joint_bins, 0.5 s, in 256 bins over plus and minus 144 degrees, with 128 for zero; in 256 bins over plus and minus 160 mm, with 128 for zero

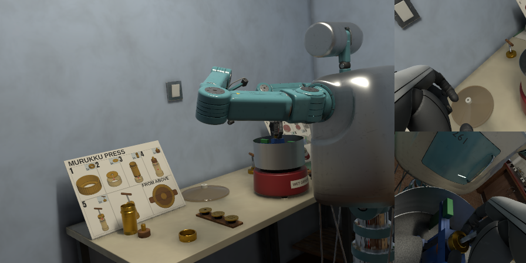R joints 99 21 -87 82 127 -90 -85, 425 -46 226, 0 0 -100, -85 53 0, 14, tips 17 26 106, 18 66 107, 7 44 70. L joints 113 71 -84 125 90 -67 48, 450 218 326, -7 -25 -97, -97 25 0, 25, tips 16 -19 106, 16 -75 108, 6 -43 74. Torso joints 284. Base. Camera -634 1283 528, 76 -64 -14, -65 -75 -10

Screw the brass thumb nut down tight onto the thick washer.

135 142 120 151 113 159 178 0 129 130 127 128 126 128 128 128 124 128 128 128 128 128 128 128 66 128 128 128 128 128 128 128 128 128 128 128 128 128
